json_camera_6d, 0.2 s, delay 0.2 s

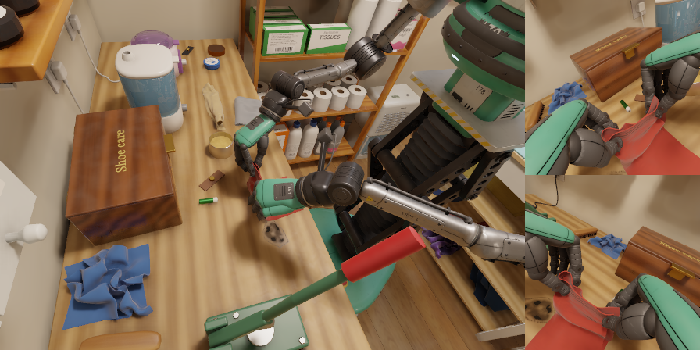R -24 -13 673, 0 85 53, -87 26 -42, 0, tips 16 42 125, 23 53 126, 4 48 124, -13 47 122, -27 49 110. L 6 57 620, -18 33 93, 98 6 17, 0, tips 19 -46 122, 23 -58 126, 4 -51 123, -13 -49 121, -28 -52 109. Base. Camera 614, 10 -62 -78
{"right": {"position": [-0.024, -0.013, 0.673], "rotation": [0.495, 0.464, -0.734, -0.869, 0.264, -0.419], "gripper": 0.000, "thumb": [0.016, 0.042, 0.125], "index": [0.023, 0.053, 0.126], "middle": [0.004, 0.048, 0.124], "ring": [-0.013, 0.047, 0.122], "little": [-0.027, 0.049, 0.110]}, "left": {"position": [0.006, 0.057, 0.620], "rotation": [-0.002, -0.944, 0.331, 0.984, 0.058, 0.171], "gripper": 0.000, "thumb": [0.019, -0.046, 0.122], "index": [0.023, -0.058, 0.126], "middle": [0.004, -0.051, 0.123], "ring": [-0.013, -0.049, 0.121], "little": [-0.028, -0.052, 0.109]}, "base": [0.000, 0.000, 0.000]}

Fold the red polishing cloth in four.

{"right": {"position": [0.016, -0.012, 0.694], "rotation": [0.501, 0.463, -0.731, -0.865, 0.271, -0.422], "gripper": 0.000, "thumb": [0.018, 0.072, 0.111], "index": [0.019, 0.032, 0.118], "middle": [0.004, 0.042, 0.121], "ring": [-0.013, 0.047, 0.122], "little": [-0.027, 0.049, 0.110]}, "left": {"position": [0.046, 0.059, 0.640], "rotation": [0.000, -0.942, 0.336, 0.982, 0.063, 0.177], "gripper": 0.000, "thumb": [0.018, -0.066, 0.112], "index": [0.020, -0.039, 0.118], "middle": [0.004, -0.048, 0.121], "ring": [-0.013, -0.049, 0.121], "little": [-0.028, -0.051, 0.109]}, "base": [0.000, 0.000, 0.000]}
